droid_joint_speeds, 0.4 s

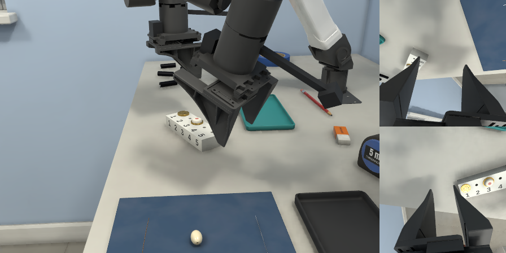R joints 19 36 62 82 91 -1, 423 -178 100, 1 -2 -100, -35 94 -3, 36. L joints 29 9 102 47 80 -9, 371 106 92, 25 -33 -91, 65 76 -9, 75. Camera 451 596 317, -2 -91 -41, -100 3 -3

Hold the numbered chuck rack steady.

[0.28, 0.20, -0.15, -0.06, 0.02, -0.02, 0.52, 0.40, 0.08, 0.18, -0.67, -0.09, -0.26, 0.00]
